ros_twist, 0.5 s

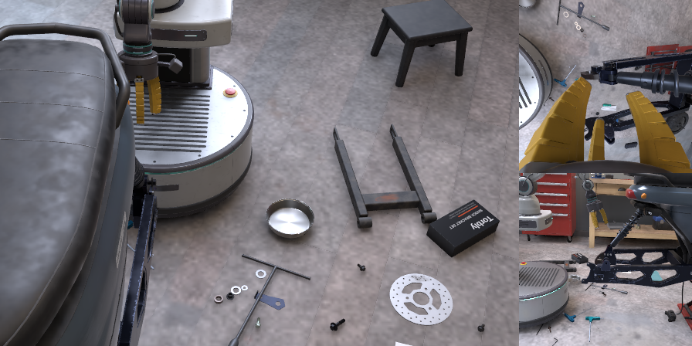R 487 10 611, 31 0 -95, 93 18 30, 63. Camera 1754 232 1654, -72 3 -69, 0 100 5

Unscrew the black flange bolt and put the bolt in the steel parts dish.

twist: {linear: {x: 0.051, y: 0.095, z: -0.087}, angular: {x: 0.51, y: -0.21, z: -0.99}}
gripper: {position: 0.050}
